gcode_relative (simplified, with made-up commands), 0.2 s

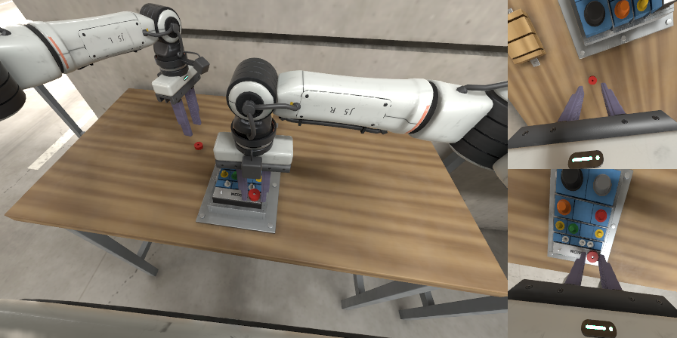R 391 30 87, 0 0 -100, 0 -100 0, 31. L 608 236 91, 0 -1 -100, -97 23 0, 43. Base. Head 5 52. Camera 145 7 491, 62 6 -78, 10 -100 0

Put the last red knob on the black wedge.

T1 G91 G1 X0.4 Y-2.0 Z0.5 A-0.1 B0.0 C23.8 S31.2
